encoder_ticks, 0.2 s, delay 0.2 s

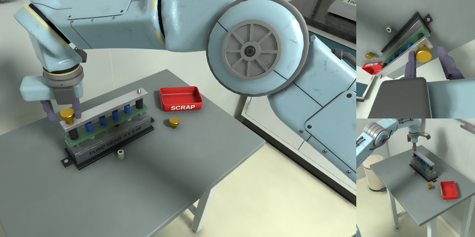R joints -12 62 19 47 -43 87 -150, 718 222 149, 0 0 -100, 48 88 0, 41. Torso joints 530. Camera 297 335 527, 50 -52 -69, -65 -75 8
1913,2754,2265,2583,1563,3035,336,41,530

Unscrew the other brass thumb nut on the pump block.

1904,2735,2231,2619,1605,3005,564,41,530
